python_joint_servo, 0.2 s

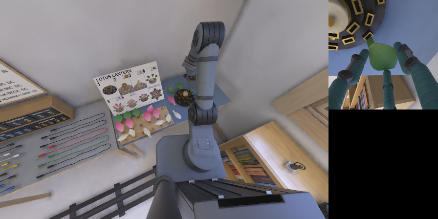R joints 8 -8 33 125 -58 40 132, 510 -142 69, -4 -42 -91, 99 -16 3, 55. Torso joints 691. Base. Head -4 61. Camera 5 164 759, 48 -3 -88, -7 -100 0
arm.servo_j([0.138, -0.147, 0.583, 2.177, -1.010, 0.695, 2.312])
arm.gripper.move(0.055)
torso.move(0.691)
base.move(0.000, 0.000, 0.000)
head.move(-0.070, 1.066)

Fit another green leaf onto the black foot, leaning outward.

arm.servo_j([0.138, -0.151, 0.594, 2.184, -1.028, 0.680, 2.357])
arm.gripper.move(0.042)
head.move(-0.073, 1.065)
